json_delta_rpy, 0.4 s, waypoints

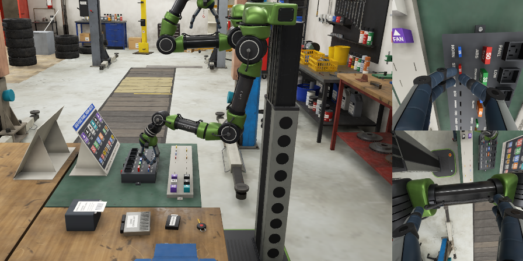R 258 -223 1500, 0 0 -100, 100 0 0, 126, tips 0 -75 146, 12 74 147, -12 74 147. L 532 75 863, -5 1 -100, 99 -12 -5, 3, tips 0 10 143, 12 -10 146, -12 -11 146. Base. Camera 357 1816 1647, -3 -94 -33, -100 2 2

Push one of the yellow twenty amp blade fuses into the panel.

{"right": {"position": {"x": -0.2, "y": -0.5, "z": -0.2}}, "left": {"position": {"x": -94.6, "y": -148.6, "z": 3.9}, "rotation": {"roll": 0.0, "pitch": -0.1, "yaw": 3.4}, "grip": 0.11, "thumb": {"thumb_x": 0.0, "thumb_y": 6.6, "thumb_z": 1.8}, "index": {"index_x": 0.0, "index_y": -5.6, "index_z": 0.0}, "middle": {"middle_x": 0.0, "middle_y": -5.3, "middle_z": -0.1}}, "base": {"forward": -0.1, "left": 0.0, "turn_left": 0.0}}
